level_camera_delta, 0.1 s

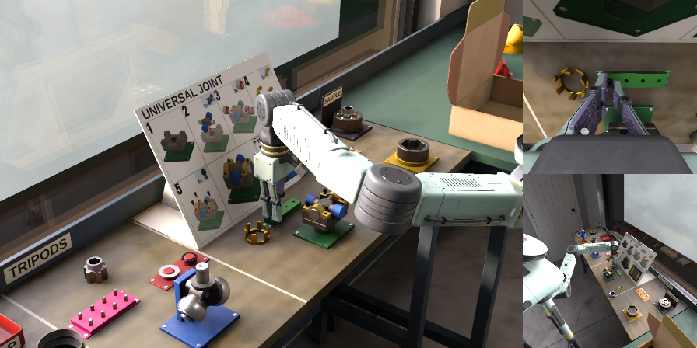R 31 839 1338, 0 100 0, 60 0 80, 8. Base. Camera 876, 0 49 87, 100 0 0

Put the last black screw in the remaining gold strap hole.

R503475498500497500499
